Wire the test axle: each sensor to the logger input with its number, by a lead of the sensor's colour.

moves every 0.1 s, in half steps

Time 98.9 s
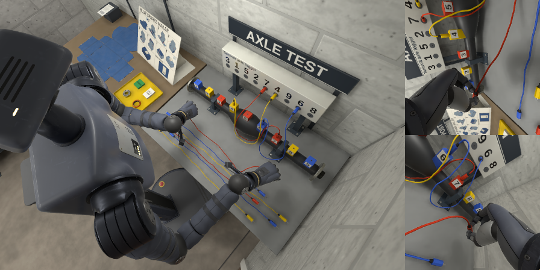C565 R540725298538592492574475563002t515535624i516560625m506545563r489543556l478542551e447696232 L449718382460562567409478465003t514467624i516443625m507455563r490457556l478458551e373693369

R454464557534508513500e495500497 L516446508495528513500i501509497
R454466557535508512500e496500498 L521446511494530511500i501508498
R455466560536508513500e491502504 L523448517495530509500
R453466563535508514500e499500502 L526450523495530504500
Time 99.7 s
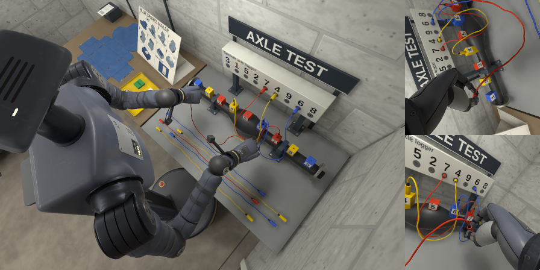C565 R519710328520591536586466537002t515535624i516560625m506545563r489543556l478542551e446697236 L461698390488565575405471510003t513467624i516443625m507455563r490457556l478458551e377689384

R456474599521510516500t501509498i501492498e535504553 L537476536495528488500t502486496i502512496
R460478601517508516500t501511497i502490497e542500561 L537478538496530486500t502484495i502514495
R461480602514508516500t501513496i502488496e546498566 L537478538494530486500t503482494i503517493
R461480602514508516500t501514495i502486495e550492572 L537478538494528486500t503481493i503518492
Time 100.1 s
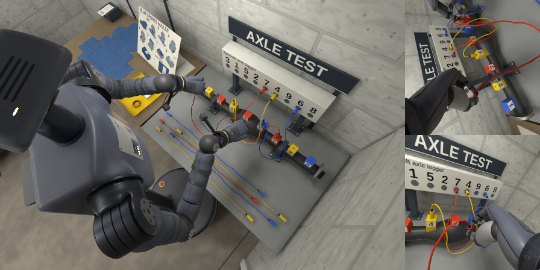C565 R510705350513588546592472527002t515536624i516560625m506545563r489543556l478542551e454697249 L470693398510568573407480531002t513466624i517443625m507455563r490457556l478458551e374682395

R460480604514510516500t501508497i501492497e551488575 L538480539494528486500
R461480602514510516500t502510497i502490497e546482579 L540482540494530486500
R461480602514508516500t501506498i501494498e535478582 L540484540494530486500t504481493
R460480601514508516500t502508498i501493498e533472583 L541494542496528486500
